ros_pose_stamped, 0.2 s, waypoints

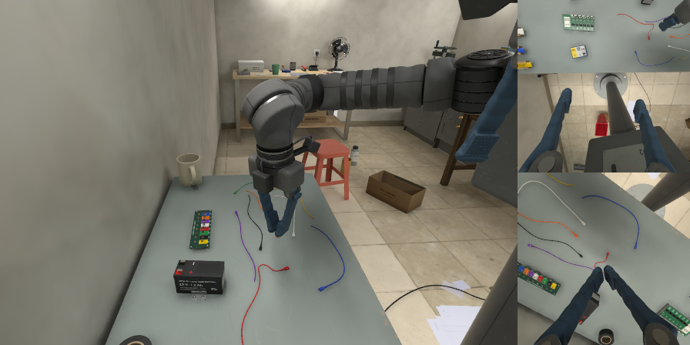R 474 -245 126, -10 -6 -99, -48 88 0, 3. L 339 27 358, 0 0 -100, -40 -91 0, 124. Camera 656 181 492, -27 -84 -46, -95 31 1
right_pose: {position: {x: 0.4744, y: -0.2451, z: 0.1259}, orientation: {x: 0.247, y: -0.967, z: 0.015, w: 0.054}}
right_gripper: {position: 0.0028}
left_pose: {position: {x: 0.3392, y: 0.0273, z: 0.3585}, orientation: {x: 0.978, y: -0.206, z: 0.000, w: 0.001}}
left_gripper: {position: 0.1240}

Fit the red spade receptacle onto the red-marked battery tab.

right_pose: {position: {x: 0.4620, y: -0.2422, z: 0.0980}, orientation: {x: 0.136, y: -0.990, z: -0.003, w: -0.022}}
right_gripper: {position: 0.0170}
left_pose: {position: {x: 0.3391, y: 0.0272, z: 0.3585}, orientation: {x: 0.978, y: -0.206, z: 0.000, w: 0.001}}
